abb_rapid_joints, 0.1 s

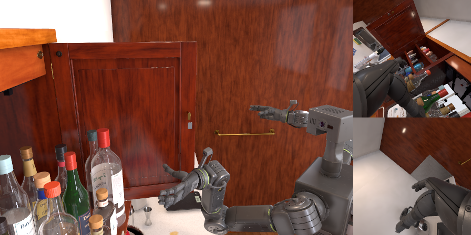R joints 3 114 38 140 -132 45 -1, 437 -168 1514, 62 78 6, 78 -62 -3, 81, tips 13 -11 103, 20 89 104, 5 90 105, -9 34 56, -18 32 51. L joints 63 9 34 127 -47 -66 77, 357 574 1497, 73 65 20, 66 -75 4, 81, tips 12 31 89, 18 -110 90, 3 -110 91, -11 -111 88, -25 -104 72. Torso joints 848. Camera -124 1041 1888, 63 -71 -31, -75 -67 0
T_ROB_R: MoveAbsJ [2.8,114.2,38.4,139.8,-131.8,45.4,-1.0], vmax, fine, tool0;
T_ROB_R: g_MoveTo 80.6;
T_ROB_R: Set_thumb [12.6,-10.6,103.2];
T_ROB_R: Set_index [19.8,88.9,104.3];
T_ROB_R: Set_middle [5.2,89.6,105.3];
T_ROB_R: Set_ring [-8.6,33.7,55.8];
T_ROB_R: Set_little [-18.1,32.2,50.5];
T_ROB_L: MoveAbsJ [62.6,8.7,34.0,127.0,-47.0,-65.7,76.9], vmax, fine, tool0;
T_ROB_L: g_MoveTo 80.6;
T_ROB_L: Set_thumb [12.4,31.4,88.6];
T_ROB_L: Set_index [17.7,-110.2,89.5];
T_ROB_L: Set_middle [3.2,-110.3,90.7];
T_ROB_L: Set_ring [-10.8,-111.0,87.8];
T_ROB_L: Set_little [-25.4,-103.6,71.8];
Set_torso [848.1];

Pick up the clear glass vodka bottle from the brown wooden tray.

T_ROB_R: MoveAbsJ [2.7,114.2,38.4,139.9,-131.9,45.5,-0.8], vmax, fine, tool0;
T_ROB_R: Set_thumb [12.5,-10.3,103.3];
T_ROB_R: Set_index [19.9,89.0,104.3];
T_ROB_R: Set_middle [4.8,89.6,105.3];
T_ROB_R: Set_ring [-8.6,33.9,55.8];
T_ROB_R: Set_little [-17.5,32.7,51.3];
T_ROB_L: MoveAbsJ [54.0,10.8,33.5,124.9,-34.0,-63.8,84.9], vmax, fine, tool0;
T_ROB_L: Set_thumb [11.8,31.4,88.8];
T_ROB_L: Set_index [17.6,-110.1,89.2];
T_ROB_L: Set_middle [3.2,-110.4,90.3];
T_ROB_L: Set_ring [-10.7,-111.0,87.8];
T_ROB_L: Set_little [-26.2,-105.3,69.2];
